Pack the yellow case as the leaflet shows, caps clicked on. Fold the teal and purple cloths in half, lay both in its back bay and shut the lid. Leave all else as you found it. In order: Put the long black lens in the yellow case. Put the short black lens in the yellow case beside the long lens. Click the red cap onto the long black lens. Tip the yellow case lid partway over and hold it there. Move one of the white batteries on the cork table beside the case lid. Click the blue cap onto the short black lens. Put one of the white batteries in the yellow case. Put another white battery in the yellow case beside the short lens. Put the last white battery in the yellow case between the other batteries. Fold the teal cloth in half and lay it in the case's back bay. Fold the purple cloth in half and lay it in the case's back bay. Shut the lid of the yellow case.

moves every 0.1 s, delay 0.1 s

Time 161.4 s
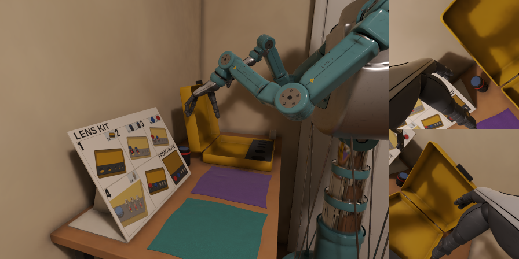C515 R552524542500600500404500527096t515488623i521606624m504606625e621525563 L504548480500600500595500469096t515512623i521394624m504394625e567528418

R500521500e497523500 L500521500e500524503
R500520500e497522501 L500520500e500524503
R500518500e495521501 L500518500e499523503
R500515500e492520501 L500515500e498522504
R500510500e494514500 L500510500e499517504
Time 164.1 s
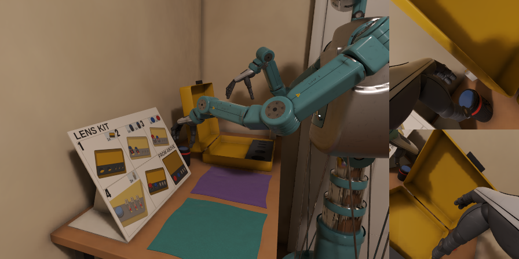C515 R552535542500600500404500527096t515488623i521606624m504606625e618539563 L485578493484598514575521437070t515496624i521410626m504410625e558536417

L501521500
L501520500
L500519500
L500516500
L500509500
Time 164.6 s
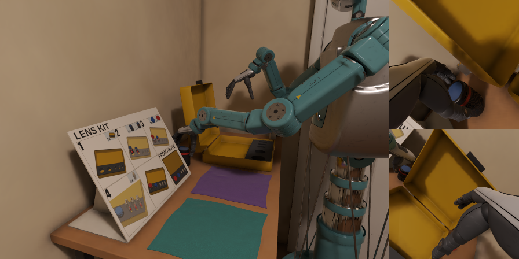C515 R552535542500600500404500527096t515488623i521606624m504606625e618539563 L485589493484598514575521437070t515496624i521410626m504410625e560537420

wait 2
L500500500t500497500i500503500m500503500
Lt500491500i500508500m500509500
Lt500488500i500511500m500512500
Lt500499500i500502500m500503500
Lt500493500i500503500m500500499
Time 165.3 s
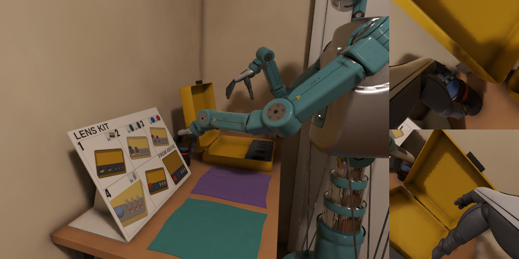C515 R552535542500600500404500527096t515488623i521606624m504606625e618539563 L485589493484598514575521437054t515488625i521419626m504420625e560538420

Lt501483498i500509499m500503499
Lt502470494i499519497m500510498
Lt502471493i499519496m500510498
Lt502470493i499522496m500513498
hold
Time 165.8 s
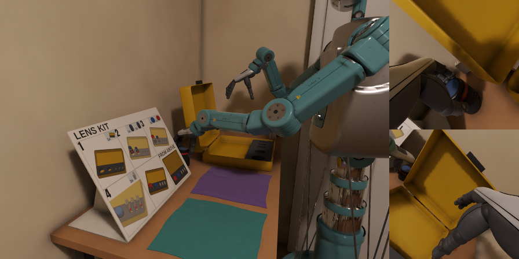C515 R552535542500600500404500527096t515488623i521606624m504606625e618539563 L485589493484598514575521437049t515484624i521420625m504420625e560537420

Lt502471493i499520496m501511498
Lt502473494i499518497m501510498
Lt501476495i500516498m501509499
L500498499t501474494i500518497m500509498
L501488499t501470493i499520497m500511498
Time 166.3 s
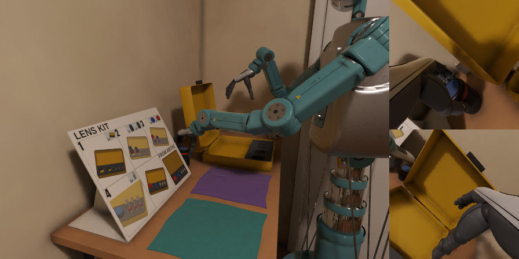C515 R552535542500600500404500527096t515488623i521606624m504606625e618539563 L485589494484598514574521437050t515485625i522420625m504420625e560537420

L504478497500501500500t502470492i499520496
L515474488501505501500
L528475478501509502500t502469492
L537478470501511502500
L541480468502512501500
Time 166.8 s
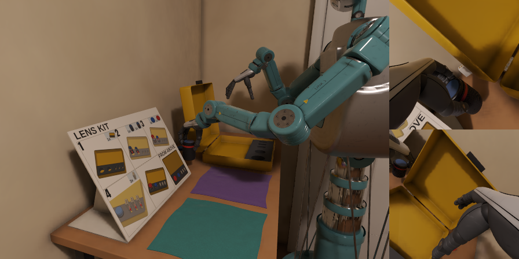C515 R552535542500600500404500527096t515488623i521606624m504606625e618539563 L495577485483597516567523429049t515485624i522421625m504421625e563541403

L545483470502513501500e513499445
L548484474501514501500e514495449
L552487482501514501500e515496458
L554489492502514501500
L555493502502513501500
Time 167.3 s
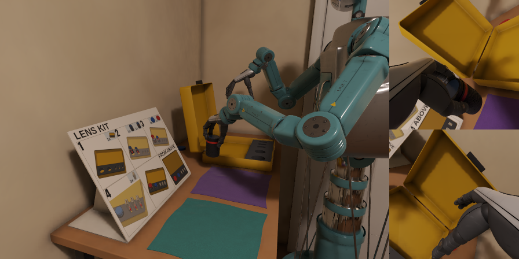C515 R552535542500600500404500527096t515488623i521606624m504606625e618539563 L518570474485596522549526417049t515485624i522421625m504421625e569541382

L554497510502512501500
L553500517502512500500
L552500522502511500500
L552501523502510501500
L550502522501510501500
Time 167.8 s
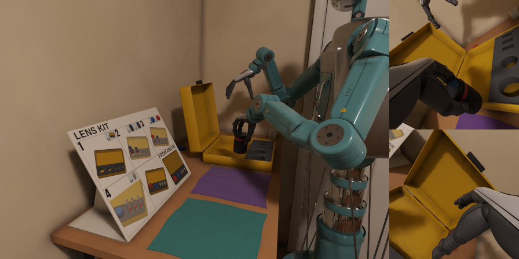C515 R552535542500600500404500527096t515488623i521606624m504606625e618539563 L550570483489595528528531409049t515485624i522421625m504421625e578546378

L545504520501510500500
L537508516501508500500
L522514509501504500500
L509516504501502500500
L502510501
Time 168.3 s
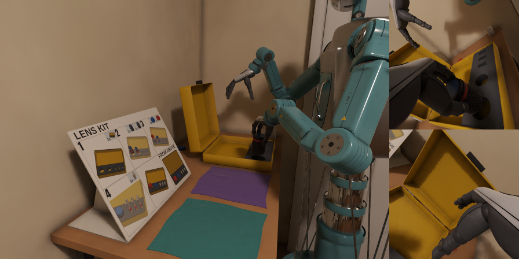C515 R552535542500600500404500527096t515488623i521606624m504606625e618539563 L566575489491595531517532407049t515485624i522421625m504421625e584551382

L500503500
hold
hold
L501504500499499501500
L501508500497499502500
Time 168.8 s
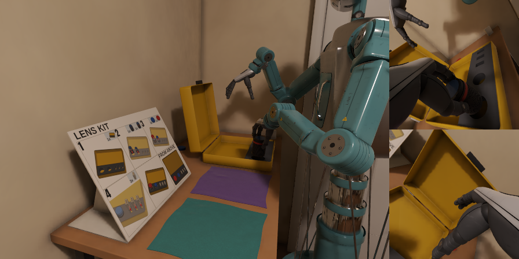C515 R552535542500600500404500527096t515488623i521606624m504606625e618539563 L566576489491595531517532407049t515485624i522421625m504421625e584551382

L502508500
L501505500
L501503498m501511497
hold
L500500499498500499500
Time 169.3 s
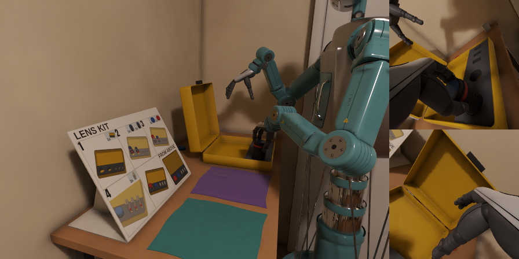C515 R552535542500600500404500527096t515488623i521606624m504606625e618539563 L566580489490595529518530406049t515485624i522421625m504421625e586552382

L499501501496500498500
L498502503495500498500
L498502503495500498500
L499501503495500498500
L499502503495500498500
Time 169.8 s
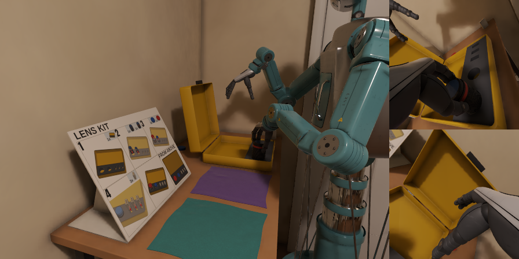C515 R552535542500600500404500527096t515488623i521606624m504606625e618539563 L566581490493597522518523404049t515485624i522421625m504421625e584552385

L499508503
L499513502
L500514500
L500513500
L500508500
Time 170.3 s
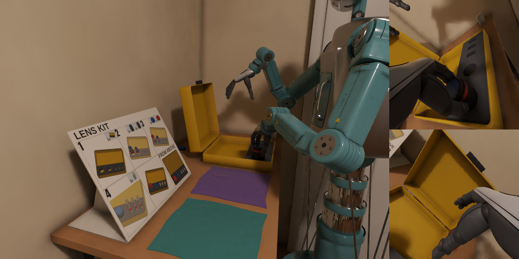C515 R552535542500600500404500527096t515488623i521606624m504606625e618539563 L565588491494598518519519404049t515485624i522421625m504421625e584553388

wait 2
L500501499t502476495i498515497m501508498
Lt500492499i499505499m500503499
Lt500501500i501500500m500499500
Lt500501500i501499500m500499500
L500500500t500501500i500499500m500499500
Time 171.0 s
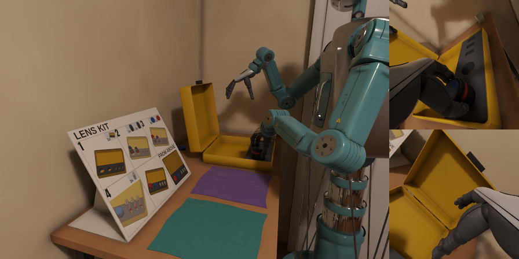C515 R552535542500600500404500527096t515488623i521606624m504606625e618539563 L566588491494598518519519404053t515487624i522419625m504419625e584553388

Lt500502500i500498500m500498500
Lt500507500i500495500m500495500
Lt500508500i499492500m500492500
Lt500505500i499496500m500495500
Lt500501500m500499500
L500499500i500501500
L500493500i500501500
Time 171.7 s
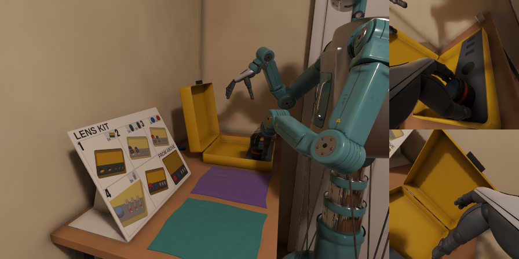C515 R552535542500600500404500527096t515488623i521606624m504606625e618539563 L566588491494598518519519404067t515494624i521412625m504412625e584553388

L500485500
L500477500t500499500
L500473500
L500476500
L500482500
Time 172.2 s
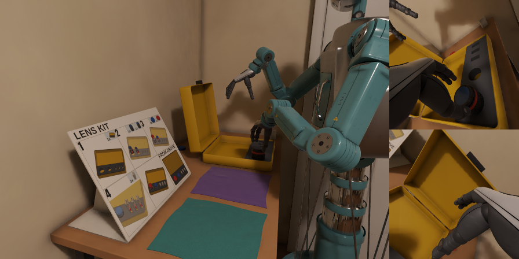C515 R552535542500600500404500527096t515488623i521606624m504606625e618539563 L566577491494598518519519404066t515493624i521413625m504413625e581551389

L500490500
hold
hold
hold
B502504499
B509514497
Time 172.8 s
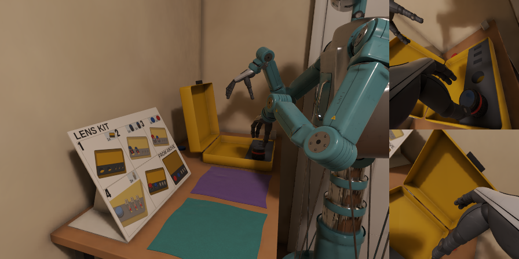C515 R552535542500600500404500527096t515488623i521606624m504606625e617539563 L566574491494598518519519404066t515493624i521413625m504413625e579551389

B517527494
B524536491
B525539491
B522534492
B514522494
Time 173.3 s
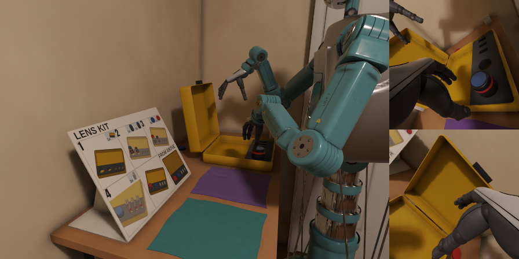C515 R539535532500600500404500529096t515488623i521606624m504606625e603539550 L550575480495598519516519403066t515493624i521413625m504413625e561551378

B505508498
hold
hold
hold
hold
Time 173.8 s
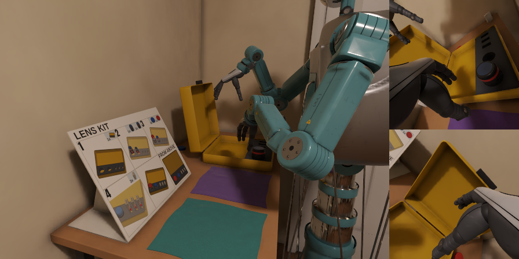C515 R536535530500600500405500530096t515488623i521606624m504606625e602539549 L548574478495598518515519403066t515493624i521413625m504413625e559551377

hold
hold
R504507508499502502500t500503501i500497501m500497500e515501509
R509515518498503503500t500508501i500492501m500491500e532502518
R515523529497505505500t500512501i500489501m500488500e548507518
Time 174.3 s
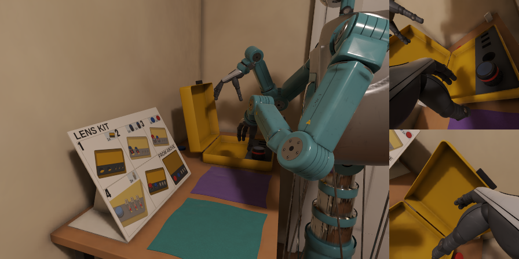C515 R537536531499600500405499531096t515488623i521605624m504606625e604539550 L547575478495598519515519403066t515493624i521413625m504413625e559551377

R518529535496507507500t500512500i500488500m500488500
R519532538496507507500t500511500i500489500m500488500
R519532539496507507500t500503500i500499500m500499500
R519533539496507507500t500513500i500492500m500495500
R520533539496508507500t500505500i500496500m500496500
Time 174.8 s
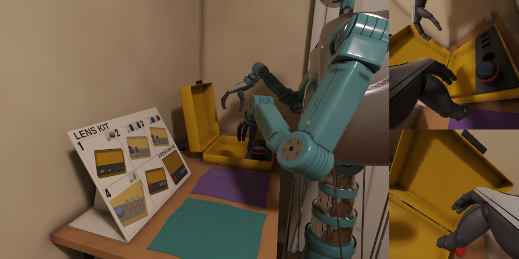C515 R545551549487599493410491542069t515505624i521589626m504589625e634544555 L548574478495598519515519403066t515493624i521413625m504413625e559551377

R520533539496508507500
R519533539496508508500t500507500i500496500m500497500
R516533540496508508500t500499500i500500499
R511532541496507507500i500501500m500499500
R499529541497507506500i500502500
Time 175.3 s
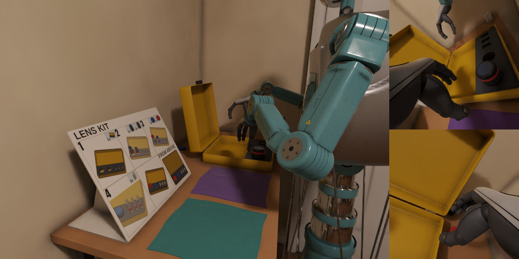C515 R555569570473595488418483555055t515514625i521582625m504584625e657545548 L548574478495598519515519403066t515493624i521413625m504413625e559551377

R485525540497506506500
R470518535498504504500t500499500
R459511530499503502500
R452504524
R449500519
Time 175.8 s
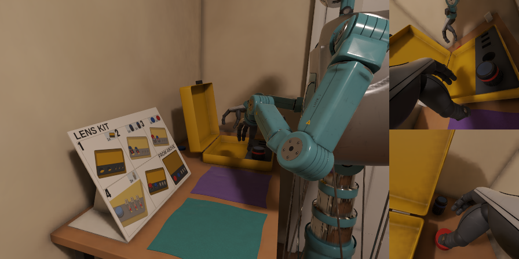C515 R545581590464592486425480563060t515510625i521585625m504584625e647546552 L548574478495598518515519403066t515493624i521413625m504413625e559551377

R449498517
R451498513
R462499501
R475498490
R488498490501500501500
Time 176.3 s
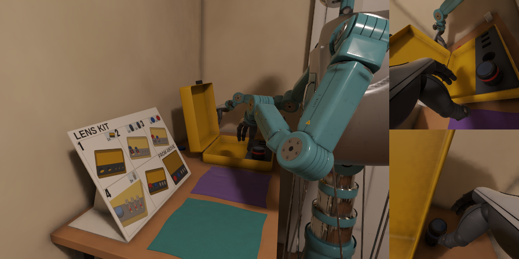C515 R521581598463592486426480564060t515510625i521585625m504584625e620542555 L547575478495598518515519403066t515493624i521413625m504413625e559551377

hold
hold
hold
R501508499
R501516499
